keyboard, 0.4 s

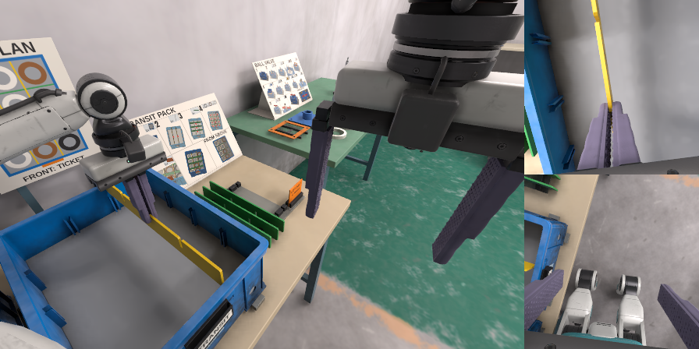R 127 205 186, 0 100 0, 89 0 -47, 128. L -250 373 367, 0 100 -1, -61 0 -79, 4. Base. Camera 1293, 0 58 81, 100 0 0

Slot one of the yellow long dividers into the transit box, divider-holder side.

L> f43 x4
